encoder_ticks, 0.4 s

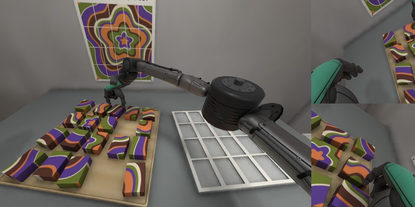R joints 105 4 -91 47 105 -57 -21, 661 83 67, 0 0 -100, 50 87 0, 41, tips 15 8 124, 15 85 125, 6 44 74, -10 40 66, -21 39 59. L joints 126 92 -80 117 89 -87 26, 444 385 225, 0 0 -100, -100 -1 0, 96, tips 15 12 123, 21 -106 124, 4 -106 125, -13 -107 122, -28 -104 102. Torso joints 184. Base. Head -10 23. Camera 181 -16 387, 81 -16 -56, -17 -98 3
3239,2098,1013,2580,3247,1401,1804,41,15,8,124,15,85,125,6,44,74,-10,40,66,-21,39,59,3481,3095,1133,3385,3059,1055,2344,96,15,12,123,21,-106,124,4,-106,125,-13,-107,122,-28,-104,102,184,0,0,2048,1934,2309

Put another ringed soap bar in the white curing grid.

3216,2103,1011,2594,3236,1419,1798,42,15,8,124,15,85,125,6,44,74,-10,40,66,-21,39,59,3481,3095,1133,3385,3059,1055,2344,96,15,12,123,21,-106,124,4,-106,125,-13,-107,122,-28,-104,102,184,0,0,2048,1934,2309
